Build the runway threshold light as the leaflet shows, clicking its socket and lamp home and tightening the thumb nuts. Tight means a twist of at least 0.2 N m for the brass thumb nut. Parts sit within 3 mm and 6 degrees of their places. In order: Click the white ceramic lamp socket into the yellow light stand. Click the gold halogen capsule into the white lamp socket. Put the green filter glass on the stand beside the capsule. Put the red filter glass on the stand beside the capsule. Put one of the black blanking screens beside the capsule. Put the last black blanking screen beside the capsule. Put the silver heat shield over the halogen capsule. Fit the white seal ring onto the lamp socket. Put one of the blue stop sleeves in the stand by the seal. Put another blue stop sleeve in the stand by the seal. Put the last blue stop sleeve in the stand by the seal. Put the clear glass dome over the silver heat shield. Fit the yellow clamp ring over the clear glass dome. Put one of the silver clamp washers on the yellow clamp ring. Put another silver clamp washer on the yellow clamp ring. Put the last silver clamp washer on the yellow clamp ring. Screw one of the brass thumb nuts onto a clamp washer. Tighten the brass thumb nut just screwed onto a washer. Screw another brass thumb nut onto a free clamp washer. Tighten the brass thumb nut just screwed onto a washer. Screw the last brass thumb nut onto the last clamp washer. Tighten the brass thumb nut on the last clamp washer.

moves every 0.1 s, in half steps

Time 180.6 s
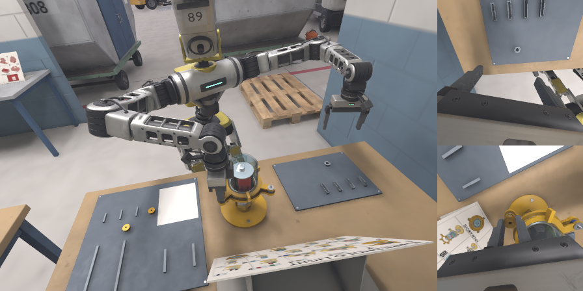C539 R488634353500600500512500599024e418568369 L605629420500600500401500515110e600574492

R500500500500610500500
R500500500500610500500e503486503
R500500500500610500500
R500500500500612500500
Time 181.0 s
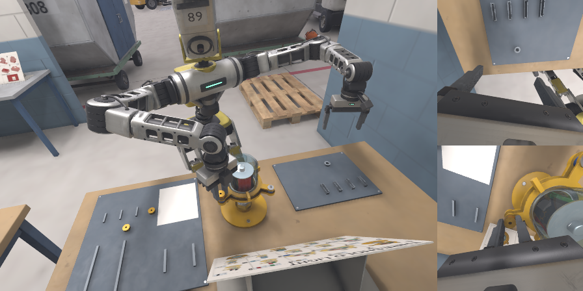C539 R488634353500600500582500558024e419566370 L605629420500600500401500515110e600574492

R500500500500612500500
R500500500500610500500e505484504
R500500500500610500500
R500500500500610500500
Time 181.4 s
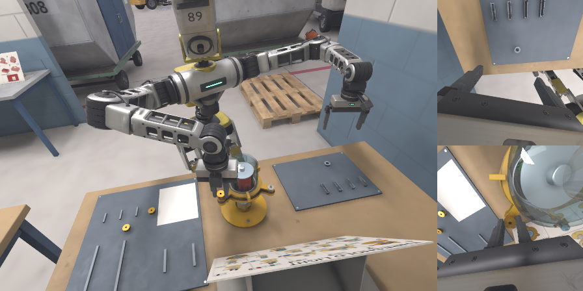C539 R488634353500600500597500478024e420563371 L605629420500600500401500515110e600574492

R500500500500610500500
R500500500498610499500e506480507
R500500500498610499500
R500500500500604500500
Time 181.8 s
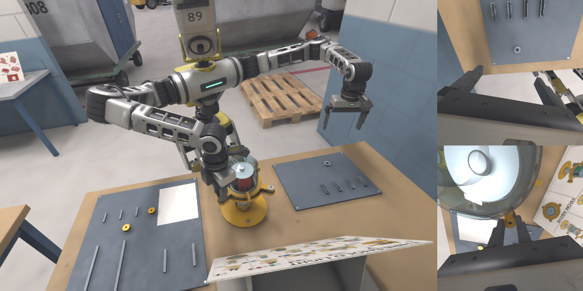C539 R488634353500600500549500413024e421559372 L605629420500600500401500515110e600574492

R500500500500564500500
R500500500500522500500
hold
hold
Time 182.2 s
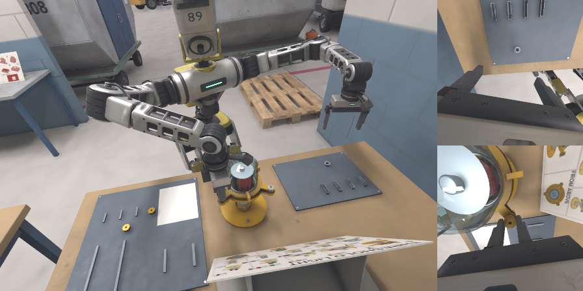C539 R488634353500600500522500402024e421558372 L605629420500600500401500515110e600574492

R500500500500454500510
R500500500500406500507
R500500500500390500500
R500500500500390500500e497510497
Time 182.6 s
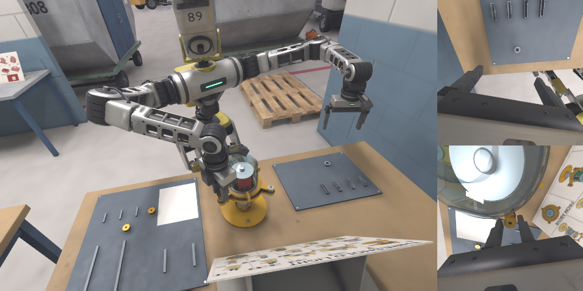C539 R488634353500600500570500429031e420561371 L605629420500600500401500515110e600574492

R501500498500390500500
R500500500500390500500
R498500499500390500500
R500500500500390500500
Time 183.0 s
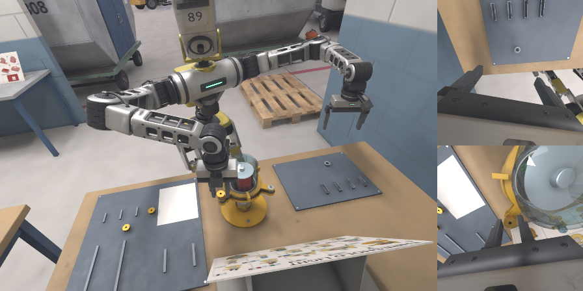C539 R488634353500600500600500504031e419564370 L605629420500600500401500515110e600574492

R500500500500390500500e499508497
R500500500500390500500
R500500500500390500500
R500500500500390500500
